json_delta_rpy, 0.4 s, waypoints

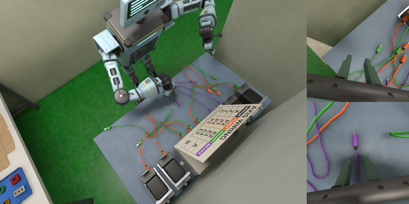R 492 -60 45, 34 9 -93, 26 -97 0, 31. L 448 378 172, 34 24 -91, 58 -82 0, 31. Base. Camera 894 -494 1198, -37 23 -90, 64 76 -7

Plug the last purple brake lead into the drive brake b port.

{"right": {"position": {"x": 10.3, "y": 3.4, "z": 25.1}, "rotation": {"roll": 1.2, "pitch": -5.0, "yaw": 0.0}}, "left": {"position": {"x": 0.1, "y": 0.2, "z": -0.3}, "rotation": {"roll": 0.0, "pitch": 0.0, "yaw": -0.5}}, "base": {"forward": 0.4, "left": -0.5, "turn_left": 0.0}}
